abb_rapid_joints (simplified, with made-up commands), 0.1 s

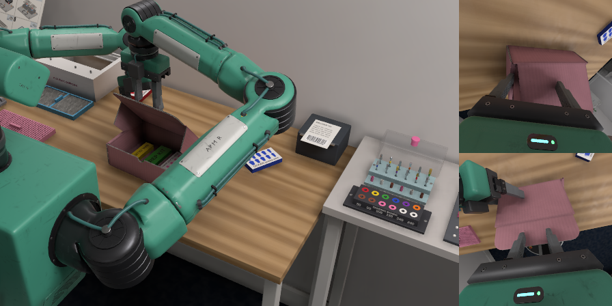R joints 109 18 -86 95 109 -98 82, 526 -1 233, 0 -1 -100, -5 -100 1, 44. L joints 95 30 -93 82 124 -82 48, 608 67 106, -31 -40 -86, 3 -91 41, 90. Torso joints 499. Base. Camera -449 -711 993, 71 35 -61, 47 -88 4
T_ROB_R: MoveAbsJ [108.8,18.1,-85.9,95.4,108.8,-98.4,82.2], v10, fine, tool0;
T_ROB_R: g_MoveTo 44.0;
T_ROB_L: MoveAbsJ [94.8,29.6,-93.2,82.0,123.8,-82.5,48.0], v10, fine, tool0;
T_ROB_L: g_MoveTo 90.0;
Set_torso [499.3];
Set_base [0.0,0.0,0.0];

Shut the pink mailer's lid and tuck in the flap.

T_ROB_R: MoveAbsJ [108.6,18.0,-86.0,96.0,108.7,-98.1,83.2], v30, fine, tool0;
T_ROB_L: MoveAbsJ [94.0,29.8,-93.5,82.3,123.6,-82.1,47.7], v60, fine, tool0;
T_ROB_L: g_MoveTo 90.3;
